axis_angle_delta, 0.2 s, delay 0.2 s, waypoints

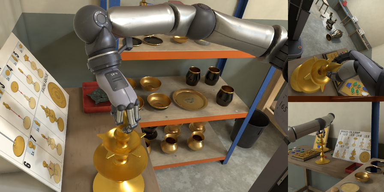R 532 39 244, 0 0 -100, -57 82 -1, 27, tips 13 19 105, 20 58 106, 5 58 105, -9 34 55. Base. Camera 549 392 578, -12 -79 -60, -99 7 10

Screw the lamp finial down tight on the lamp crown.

position: 0.1 0.0 0.0; rotation: -0.01 0.01 -1.00 7.0; gripper: 1.2; thumb: 0.1 1.8 -0.4; index: -0.1 -1.0 -0.2; middle: 0.0 -0.7 -0.2; ring: 0.0 0.0 -0.4
base: 0.0 0.1 0.0
